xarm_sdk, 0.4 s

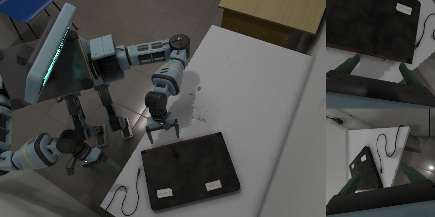R 557 136 867, 53 45 -72, -19 -76 -62, 110. L 474 399 826, 45 -3 -89, -6 -100 1, 110. Camera 827 386 1807, -45 4 -89, 27 96 -9
right.set_servo_cartesian([557.4, 135.8, 866.9, -139.1, -18.5, -29.5])
right.set_gripper_position(849)
left.set_servo_cartesian([474.0, 398.9, 826.2, 179.4, -26.5, -3.1])
left.set_gripper_position(850)

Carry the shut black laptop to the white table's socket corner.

right.set_gripper_position(850)
left.set_servo_cartesian([458.5, 381.2, 789.8, 179.9, -24.8, -3.1])
